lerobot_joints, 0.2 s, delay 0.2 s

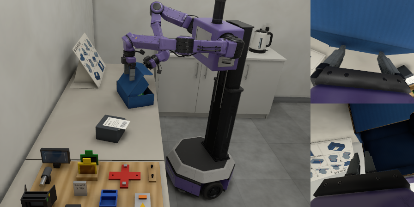R joints 115 33 31 133 -155 -84 161, 503 -137 135, 90 12 -41, -11 99 5, 18. L joints 96 6 77 59 -48 -99 89, 586 2 162, 0 0 -100, -11 99 0, 94. Torso joints 750. Base. Camera 920 1481 793, -29 -83 -47, -95 30 6
{"right_j1.pos": 115.0, "right_j2.pos": 32.8, "right_j3.pos": 31.3, "right_j4.pos": 132.9, "right_j5.pos": -155.3, "right_j6.pos": -84.4, "right_j7.pos": 160.9, "right_grip.pos": 19, "left_j1.pos": 95.9, "left_j2.pos": 5.7, "left_j3.pos": 77.1, "left_j4.pos": 59.5, "left_j5.pos": -48.2, "left_j6.pos": -99.4, "left_j7.pos": 89.3, "left_grip.pos": 100, "t1.pos": 749.7, "forward.pos": 0.0, "left.pos": 0.0, "turn_left.pos": 0.0}

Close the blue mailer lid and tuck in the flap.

{"right_j1.pos": 127.5, "right_j2.pos": 43.7, "right_j3.pos": 33.4, "right_j4.pos": 141.0, "right_j5.pos": -145.4, "right_j6.pos": -65.3, "right_j7.pos": 146.4, "right_grip.pos": 19, "left_j1.pos": 95.9, "left_j2.pos": 5.7, "left_j3.pos": 77.1, "left_j4.pos": 59.5, "left_j5.pos": -48.2, "left_j6.pos": -99.4, "left_j7.pos": 89.2, "left_grip.pos": 100, "t1.pos": 749.7, "forward.pos": 0.0, "left.pos": 0.0, "turn_left.pos": 0.0}
